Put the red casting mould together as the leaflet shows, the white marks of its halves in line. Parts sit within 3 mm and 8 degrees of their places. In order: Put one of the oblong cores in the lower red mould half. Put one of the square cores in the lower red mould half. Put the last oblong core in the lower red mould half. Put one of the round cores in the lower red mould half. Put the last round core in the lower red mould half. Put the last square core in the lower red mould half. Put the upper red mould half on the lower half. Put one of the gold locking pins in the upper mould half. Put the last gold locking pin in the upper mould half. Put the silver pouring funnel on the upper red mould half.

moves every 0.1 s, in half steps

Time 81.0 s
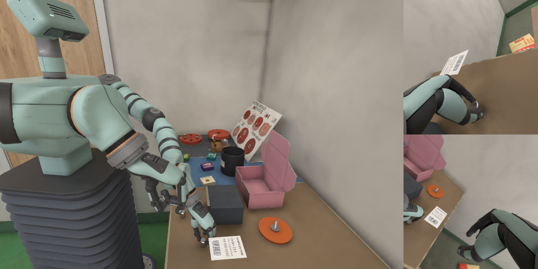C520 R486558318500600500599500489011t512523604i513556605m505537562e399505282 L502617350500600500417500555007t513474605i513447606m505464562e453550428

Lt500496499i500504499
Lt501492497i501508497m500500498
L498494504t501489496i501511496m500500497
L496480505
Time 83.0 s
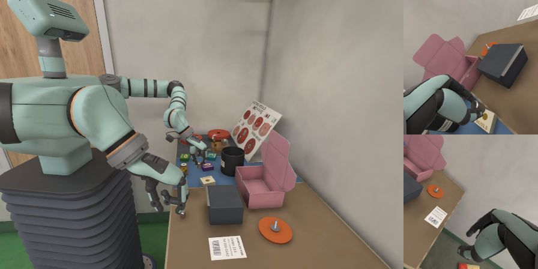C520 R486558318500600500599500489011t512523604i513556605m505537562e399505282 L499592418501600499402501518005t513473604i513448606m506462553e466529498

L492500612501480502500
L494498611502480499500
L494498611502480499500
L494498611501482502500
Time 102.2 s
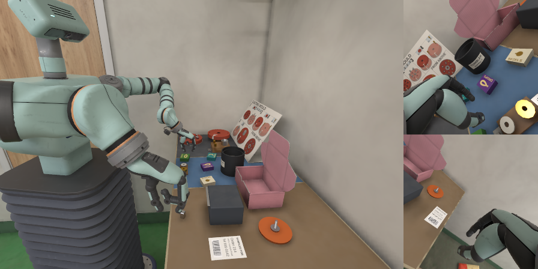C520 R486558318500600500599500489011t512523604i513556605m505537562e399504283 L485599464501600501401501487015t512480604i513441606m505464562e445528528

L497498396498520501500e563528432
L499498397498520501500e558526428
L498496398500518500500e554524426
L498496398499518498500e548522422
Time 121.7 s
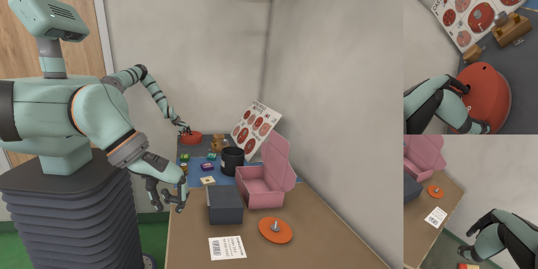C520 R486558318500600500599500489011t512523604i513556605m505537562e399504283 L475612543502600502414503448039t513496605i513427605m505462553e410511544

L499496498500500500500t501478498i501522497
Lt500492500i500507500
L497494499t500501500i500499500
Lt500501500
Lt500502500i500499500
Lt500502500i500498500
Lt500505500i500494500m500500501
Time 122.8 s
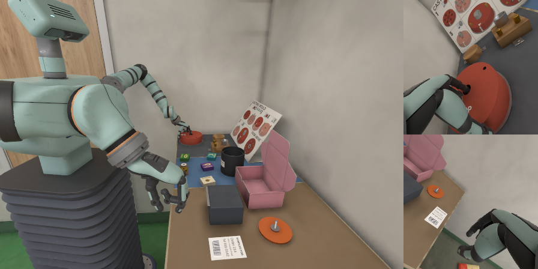C520 R486558318500600500599500489011t512523604i513556605m505537562e399504283 L475612542502600502414502448050t513503604i513418605m505464558e409511544

L501470497t500497500i500503500m500499504
L514460488500502500500t500491500i500508500
L532458475500506500500t500488500i500511500
L555466460498510501500t500488500i500511500
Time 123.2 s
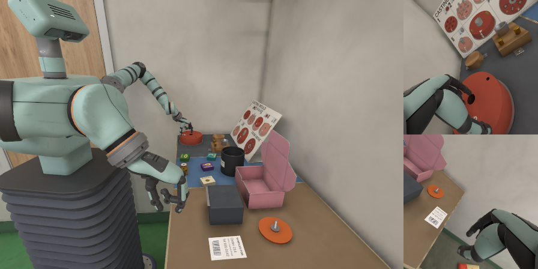C520 R485558318500600500599500489011t512523604i513556605m505537562e399504283 L479604540502600502413502450040t513496605i513425605m505463562e408508543

L573478447498512501500t500489500i500511500
L584486441498514501500t500490500i500511500e553528493
L586488437500516500500t500491500i500510500
L585488438500516500500t500492500i500506500
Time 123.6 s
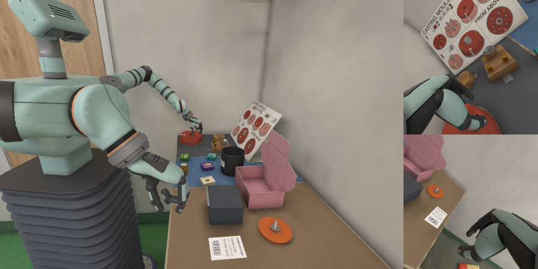C520 R486558318500600500599500489011t512523604i513556605m505537562e399504283 L497601527501600501408501460021t513484605i513438606m505463562e419514542

L581488440500514500500t500500499i500504499
L574488444499512498500t500491498i501513497m500500498
L566490451497512499500t499500500i500501500m500501500
L555492460500510500500t500490498i501508498m500500499
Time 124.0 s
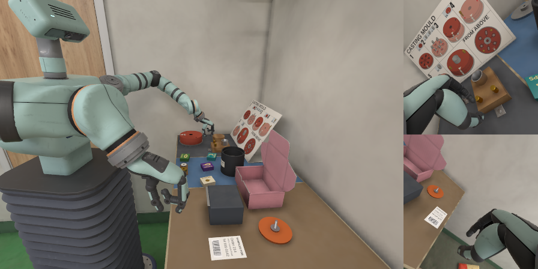C520 R486558318500600500599500489011t512523604i513556605m505537562e399504283 L514600515500600500405500469010t513478604i513447604m505463561e432520537

L543492466500506500500t500501501i500494501m500500501
L530494476i499496501m500500501
L519494485t500504501
L508496493
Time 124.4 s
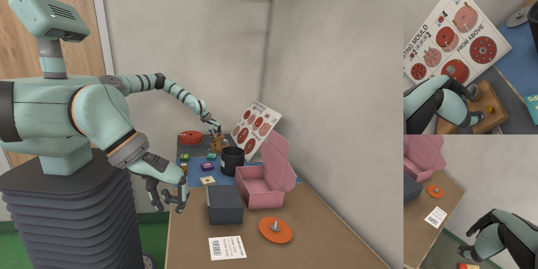C520 R486558318500600500599500489011t512523604i513556605m505537562e399504283 L522599509499600500404499472013t513478604i513442605m505463562e439523533

hold
L497496499
hold
L498498501
L500506500
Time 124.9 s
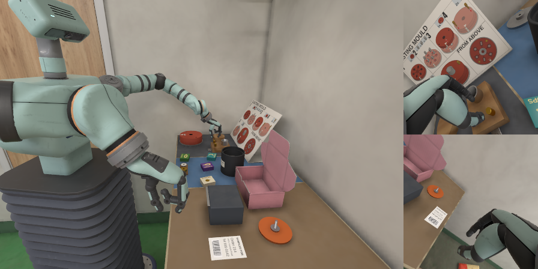C520 R486558318500600500599500489011t512523604i513556605m505537562e399504283 L522599509500600500404500472014t513479604i513442606m505464562e439523533

L499516498
L498528497501502497500e509512492
L499536498
L498534501
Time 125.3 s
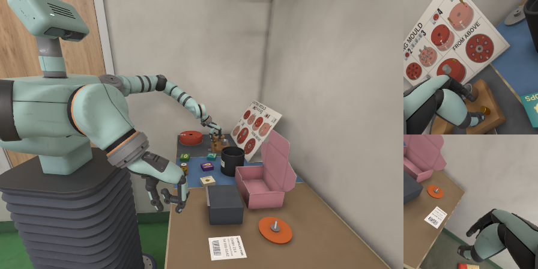C520 R486558318500600500599500489011t512523604i513556605m505537562e399504283 L523605508501600500404501473014t513479604i513442606m505464562e441526531

L497532499t500497500i500504500
L497520499t500495500i500506500
L497512499t500495500i500506500
L497504499t500496500i501506500
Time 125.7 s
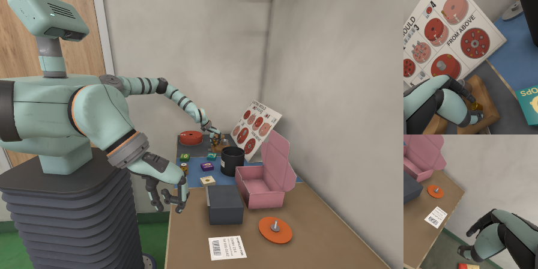C520 R486558318500600500599500489011t512523604i513556605m505537562e399504283 L523611508501600500404501473008t513476604i513447606m505464562e442529530

Lt500496500i501506500
Lt500496500i501506500
L498498501t500499500i500502499
Lt500495498i501507497m500500499
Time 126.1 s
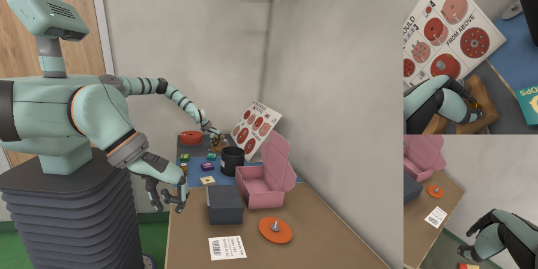C520 R486558318500600500599500489011t512523604i513556605m505537562e399504283 L523611508501600500404501473004t513474605i513450606m505464562e442529530

Lt501490496i502512495m500500497
Lt502485495i503516494
Lt501486495m500500497
Li502514495m500500497
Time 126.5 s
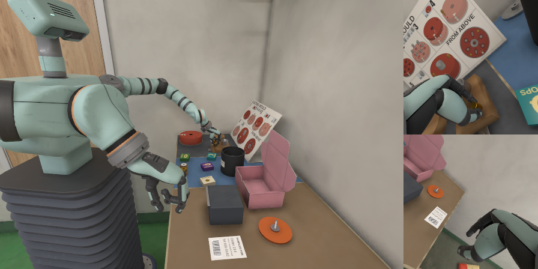C520 R486558318500600500599500489011t512523604i513556605m505537562e399504283 L523611508501600500404501473002t513473604i515452605m505463560e442530530

hold
Lt502487496i501514494m500500497
hold
hold
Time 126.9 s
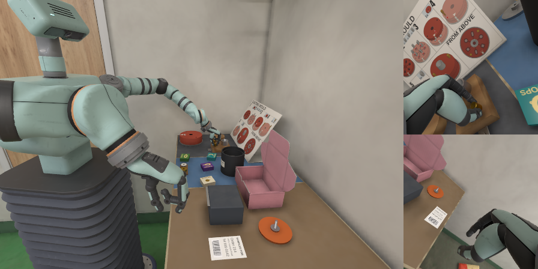C520 R486558318500600500599500489011t512523604i513556605m505537562e399504283 L523611508501600500404501473002t513473604i513452605m505463556e442530530

L497482502m500500498
L497464502
L496446500500498500500
L491432505500496500500t502486495m500499498
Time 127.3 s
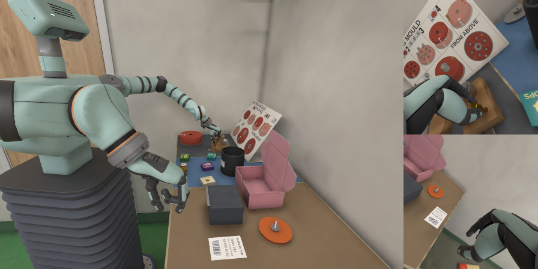C520 R486558318500600500599500489011t512523604i513556605m505537562e399504283 L523605509501600500404501472003t513473604i513452605m505463555e440526532

L474428526500490500500
L454434549500484500500
L438452565500480500500
L429472574499478503500
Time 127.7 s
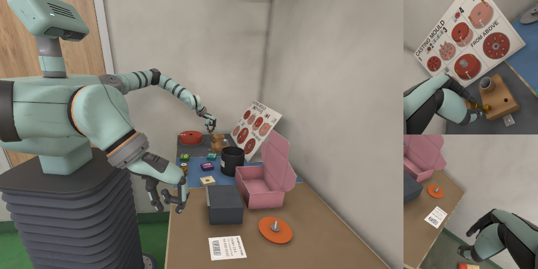C520 R486558318500600500599500489011t512523604i513556605m505537562e399504283 L514591518501600500408501462003t513473604i513452605m505462553e429516538

L427486578499478503500
L426494581500478500500
L426496581500478500500
L427496578501478502500
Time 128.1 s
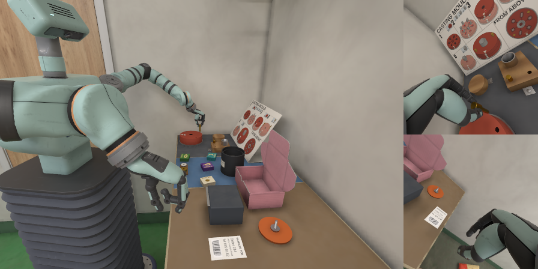C520 R486558318500600500599500489011t512523604i513556605m505537562e399504283 L500590534501600500414501448003t513473604i513452605m505462553e415509542

L427498578501476502500
L427500578499476503500
L434504570500480500500
L441510563500482500500
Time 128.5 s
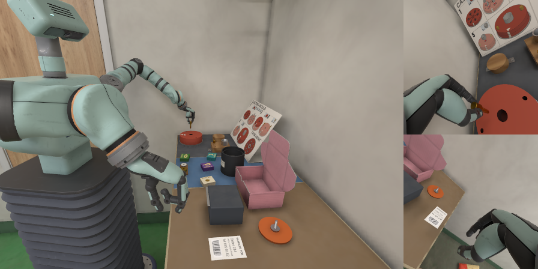C520 R485558318500600500599500489011t512523604i513556605m505537562e399504283 L482591553500600500426500433003t513473604i513452605m505462553e404503543

L454520549501488502500
L469528531501494502500
L484528516500496500500
L493522504
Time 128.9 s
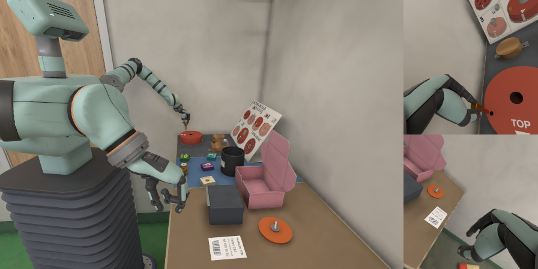C520 R486558318500600500599500489011t512523604i513556605m505537562e399504283 L475597561500600500430500428003t513473604i513452605m505462553e404503543

L497510499
hold
hold
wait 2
L499498498
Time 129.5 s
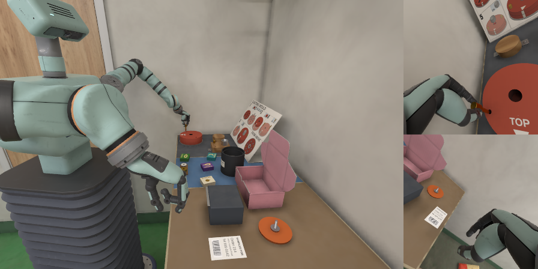C520 R486558318500600500599500489011t512523604i513556605m505537562e399504283 L475598561500600500431500428003t513473604i513452605m505462553e404504543

L500502500502500499500
L498504501
L498504501
L497506499
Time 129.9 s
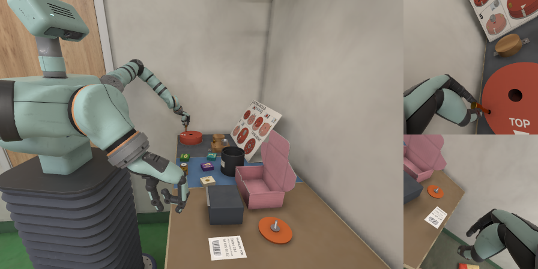C520 R486558318500600500599500489011t512523604i513556605m505537562e399504283 L475600561500600501431501428003t513473604i513452605m505462553e405504543

L497508499
L499508498
L499508498
L497508499
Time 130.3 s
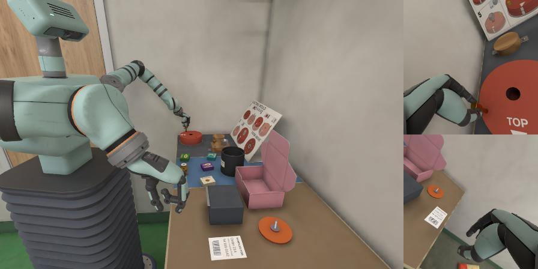C520 R486558318500600500599500489011t512523604i513556605m505537562e399504283 L475602561500600501431500428003t513473604i513452605m505462553e406506543

L497508499
L497508499
L497508499
L497506499
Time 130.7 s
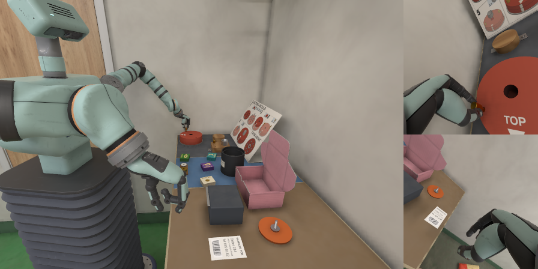C520 R486558318500600500599500489011t512523604i513556605m505537562e399504283 L475605561500600500431500428003t513473604i513452605m505462553e408507543

L497506499
L497508499
L497508499
L499506498
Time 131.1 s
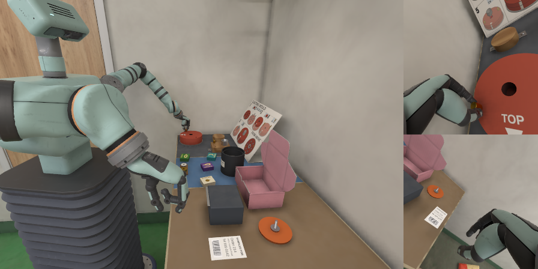C520 R486558318500600500599500489011t512523604i513556605m505537562e399504283 L475607561500600501431501428003t513473604i513452605m505462553e409509544

L499502498
hold
hold
Lt501490497i502510497
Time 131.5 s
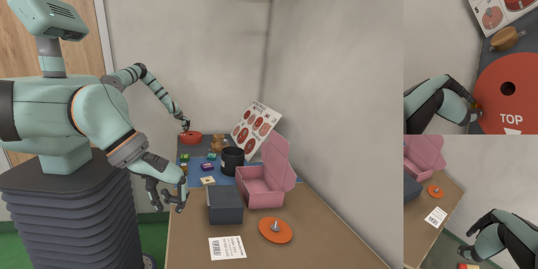C520 R486558318500600500599500489011t512523604i513556605m505537562e399504283 L475608561500600501431501428003t513473604i513452605m505462553e409509544

L498496501t500497499i500503499
Lt500501500i500499500
L497496499t500502500
Lt500502500i500498500
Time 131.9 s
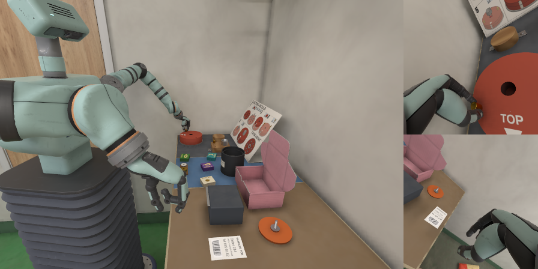C520 R486558318500600500599500489011t512523604i513556605m505537562e399504283 L475608561500600501431501428006t513474604i513450605m505462553e409509544

Lt500502500i500498500
Lt500505500i499493500m500500502
Lt500504500m500502503
Lt500502501m500503505
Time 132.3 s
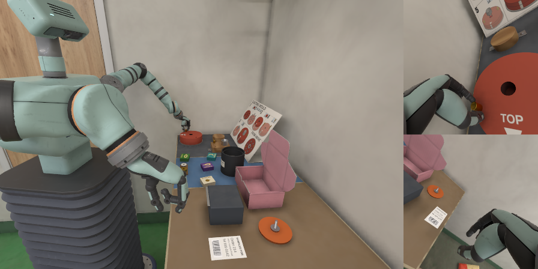C520 R486558318500600500599500489011t512523604i513556605m505537562e399504283 L475608561500600501431501428012t513479604i513444605m505463555e409509544

Li500499500m500500504
L497486499t500501500i500499500m500500503
L499472498i500499500m500500503
L514472485499504498500m500500502
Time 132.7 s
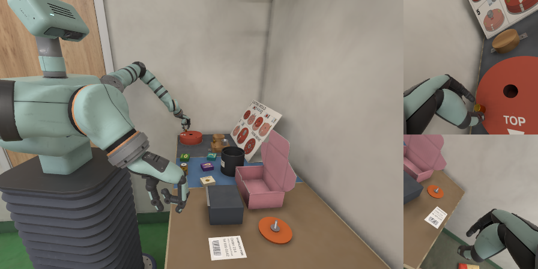C520 R486558318500600500599500489011t512523604i513556605m505537562e399504283 L476604561500600500430501428013t513479604i513442605m505464559e408507543

L536478466499510498500m500500502
L557484450500518500500m500500502
L570488437500524500500m500500502
L578488431500526500500
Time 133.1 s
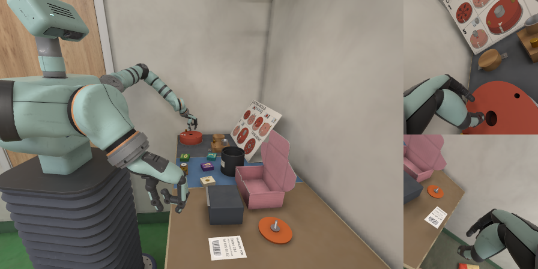C520 R486558318500600500599500489011t512523604i513556605m505537562e399504283 L489602549500600500420500439014t513480604i512442606m505464561e412510543

L580488430500528500500m500499501e553522488
L578490431500530500500
L577488429499530498500
L573488434499526498500
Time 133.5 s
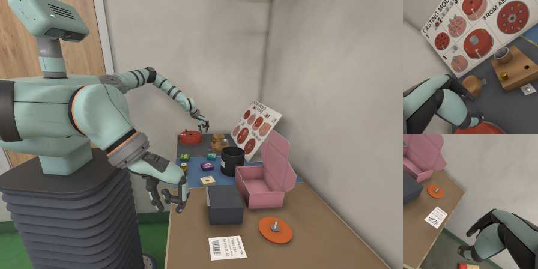C520 R486558318500600500599500489011t512523604i513556605m505537562e399504283 L507600534500600500409500459014t513480604i512442606m505464562e424515540

L567490439500524500500
L556492448500520500500
L545492458499514498500
L532492471499508498500
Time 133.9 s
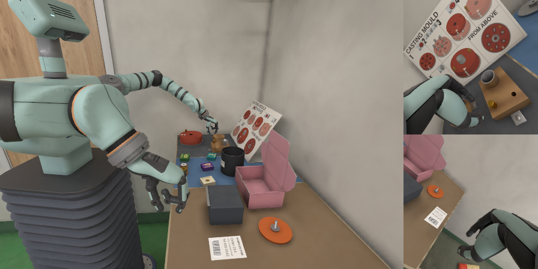C520 R486558318500600500599500489011t512523604i513556605m505537562e399504283 L520599523500600500404500471014t513480604i512442606m505464562e434519536

L520494479499504498500
L510496490
hold
L497496499
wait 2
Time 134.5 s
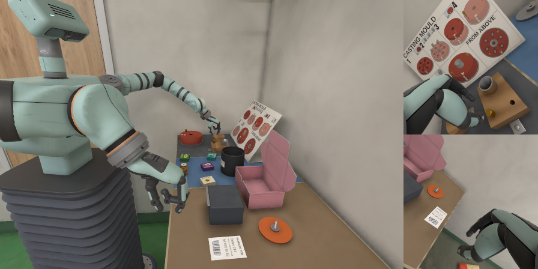C520 R486558318500600500599500489011t512523604i513556605m505537562e399504283 L522598521500600499404500472014t513480604i512442606m505464562e436520534

L497504499
L497514499
L497526499
L497534499503500501500
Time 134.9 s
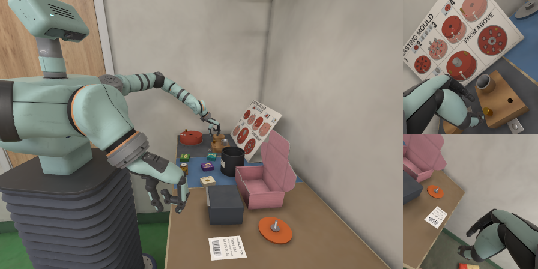C520 R486558318500600500599500489011t512523604i513556605m505537562e399504283 L522601521500600499404500472014t513480604i512442606m505464562e437522534

L498536501
L497534499i500502500e513514490
L497524499t500496500i500506500
L499514498
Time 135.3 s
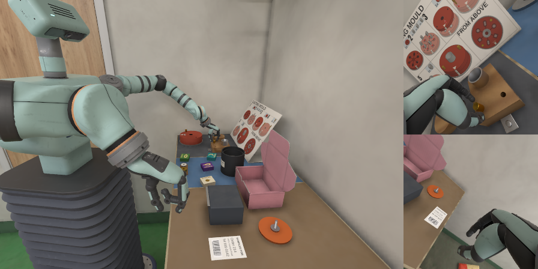C520 R486558318500600500599500489011t512523604i513556605m505537562e399504283 L522610521500600500404500472013t513479604i513443606m505464562e439525532

L498506501i501506500
Lt500497501i501506500
L497498499t500497500i501506500
Lt500496500i501506500
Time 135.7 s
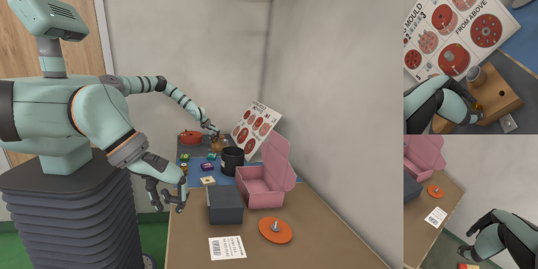C520 R486558318500600500599500489011t512523604i513556605m505537562e399504283 L522611521500600500404500472006t513475605i513450606m505463562e440526532

Lt500495500i500501500
Lt500496499i501506498
Lt501491497i502511495m500500498
L497488499t501486495i503517493m500500497
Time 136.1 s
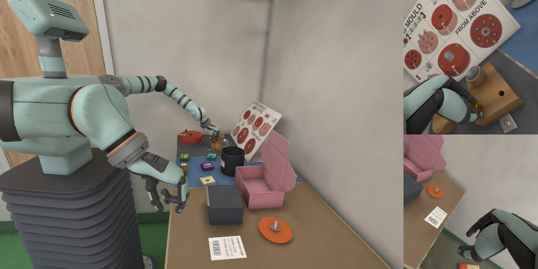C520 R486558318500600500599500489011t512523604i513556605m505537562e399504283 L522611521500600500404500472004t513474605i514451606m505463562e440526532

L497476499t501485495
L497460499m500500497
L496444500t502485495m500500497
L476440511500494500500t503485495
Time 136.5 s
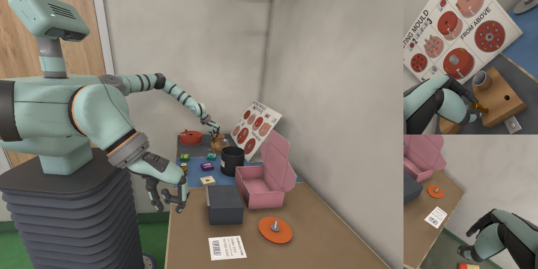C520 R486558318500600500599500489011t512523604i513556605m505537562e399504283 L522605521500600501404500472002t511473604i516453605m505463559e437522534

L451444523498486501500t504485495m500500497
L431462532498480501500
L419480539500478500500
L420492541500480500500t505486495m500500498
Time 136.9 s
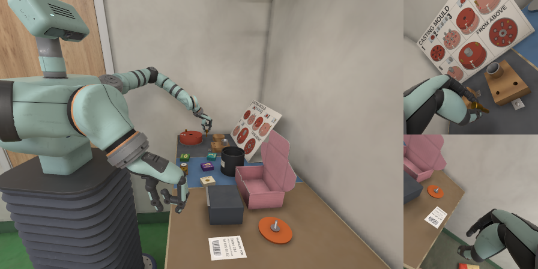C520 R485558318500600500599500489011t512523604i513556605m505537562e399504283 L510596526500600500408500461002t512473604i516452606m505463556e425514539

L428498536498482501500
L440502527498486501500
L453506522500490500500m500499499
L471510514500494500500
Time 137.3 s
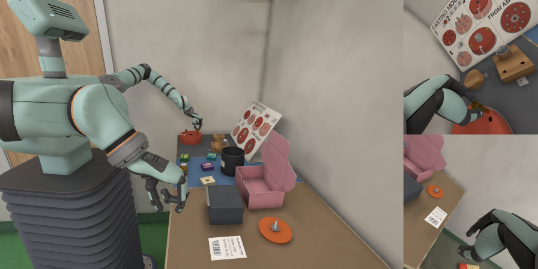C520 R485558318500600500599500489011t512523604i513556605m505537562e399504283 L496596534501600500413500450003t514473604i516452606m506463554e416510542

L487514505
L494510501501498502500
hold
hold
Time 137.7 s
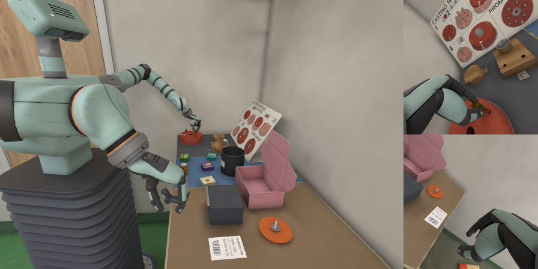C520 R486558318500600500599500489011t512523604i513556605m505537562e399504283 L493599535500600500414500448003t514473604i516452606m505462553e416511542

hold
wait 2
L498498501499500498500
L498498504501500497500
L498500504501500497500
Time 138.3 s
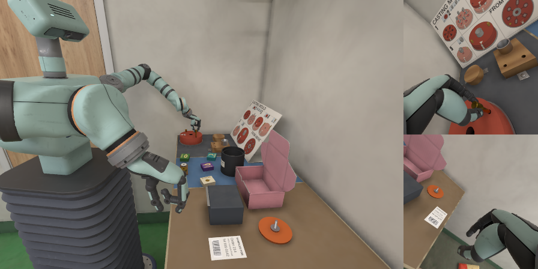C520 R486558318500600500599500489011t512523604i513556605m505537562e399504283 L493599536501600500414501448003t514473604i516452606m505462553e416511542

L498504501
L498508501t504485495m500500499
L497508499
L497508499
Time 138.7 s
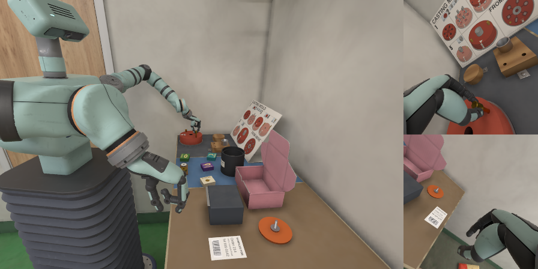C520 R486558318500600500599500489011t512523604i513556605m505537562e399504283 L493601536501600500414501448003t515473604i516452606m505462553e416511542

L497508499
L497508499
L499506498
L499506498
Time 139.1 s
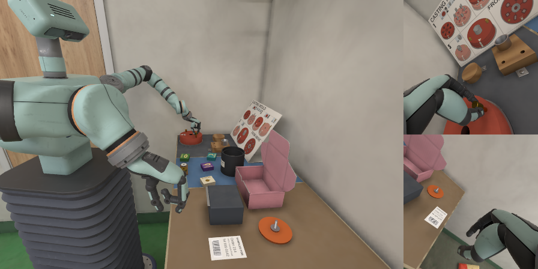C520 R486558318500600500599500489011t512523604i513556605m505537562e399504283 L493603536501600500414501448003t516473604i516452606m506462552e417513542

L497508499
L497508499
L497508499
L497508499
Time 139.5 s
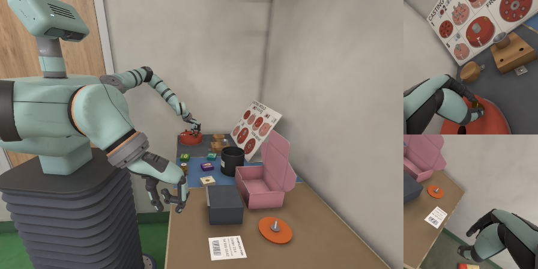C520 R486558318500600500599500489011t512523604i513556605m505537562e399504283 L493606536501600500414501448003t516473604i516452606m506462552e418514542

L497508499
L497506499
L499502498
hold
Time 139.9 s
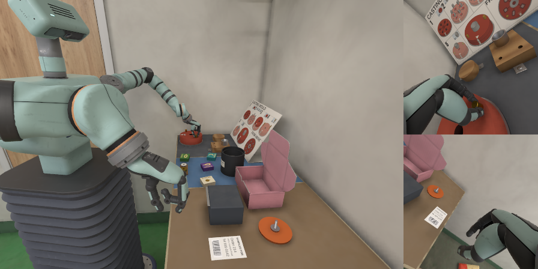C520 R486558318500600500599500489011t512523604i513556605m505537562e399504283 L493608536501600500414501448003t516473604i516452606m506462552e419515542

hold
L497496499t502488496i500515494
L497494499t501495499i500506498
Lt500501500i501500500
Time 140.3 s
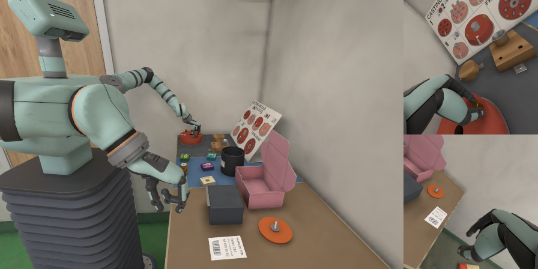C520 R486558318500600500599500489011t512523604i513556605m505537562e399504283 L493608536501600500414501448004t516474604i515452606m506462552e419515542

Li501499500
Lt500502500i501498500
Lt500502500i500498500
Lt500504500i500495500m500500501
